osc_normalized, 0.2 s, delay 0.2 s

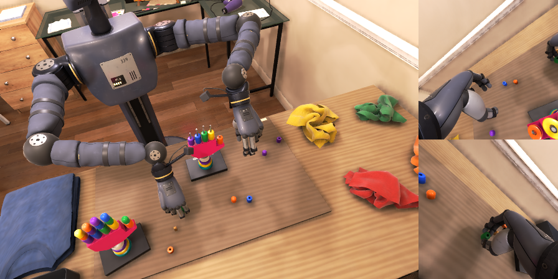R 629 -20 51, 5 0 -100, 99 -11 5, 11, tips 15 33 124, 24 60 126, 6 59 125, -10 41 62, -21 39 56. L 606 241 195, 4 -4 -100, -99 15 -4, 49, tips 15 -15 124, 24 -79 126, 6 -79 125, -10 -41 64, -22 -39 59. Base. Camera 995 -27 811, -59 23 -77, 48 87 -10

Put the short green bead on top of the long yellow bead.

[-0.072, 0.110, 0.255, 0.000, 0.000, 0.000, 1.00, 0.000, 0.000, 0.000, -0.002, -0.012, 0.000, 0.000, 0.000, 0.000, -0.006, 0.000, -0.009, -0.002, 0.007, -0.012, 0.208, 0.081, -0.154, 0.006, 0.003, -0.079, -0.03, 0.000, 0.000, 0.000, 0.000, 0.000, 0.000, 0.000, 0.000, 0.000, 0.000, 0.000, 0.000, 0.000, 0.000, 0.000, 0.000, 0.000, 0.000]
